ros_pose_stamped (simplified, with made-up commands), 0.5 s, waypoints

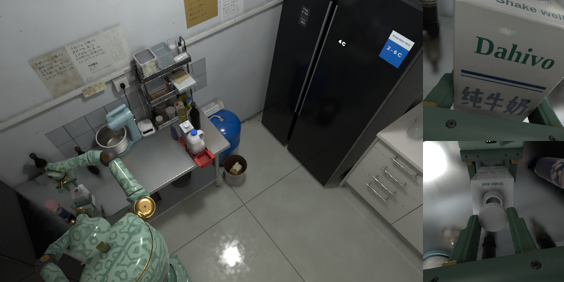R 569 -190 265, 1 0 -100, 55 84 0, 35. L 572 -192 101, 69 -66 -30, -69 -72 1, 70. Base. Camera -503 32 1771, 28 -47 -84, -89 -46 -3
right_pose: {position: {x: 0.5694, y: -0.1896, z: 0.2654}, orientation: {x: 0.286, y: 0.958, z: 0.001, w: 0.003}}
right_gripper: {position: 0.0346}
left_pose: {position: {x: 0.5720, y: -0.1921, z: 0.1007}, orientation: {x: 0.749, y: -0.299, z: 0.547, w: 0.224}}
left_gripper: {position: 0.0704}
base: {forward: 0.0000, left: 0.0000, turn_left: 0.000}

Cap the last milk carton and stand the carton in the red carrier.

right_pose: {position: {x: 0.5676, y: -0.1941, z: 0.2440}, orientation: {x: 0.285, y: 0.957, z: 0.050, w: 0.022}}
right_gripper: {position: 0.0000}
left_pose: {position: {x: 0.5722, y: -0.1918, z: 0.1004}, orientation: {x: 0.748, y: -0.301, z: 0.546, w: 0.226}}
left_gripper: {position: 0.0659}
base: {forward: 0.0001, left: -0.0012, turn_left: -0.001}
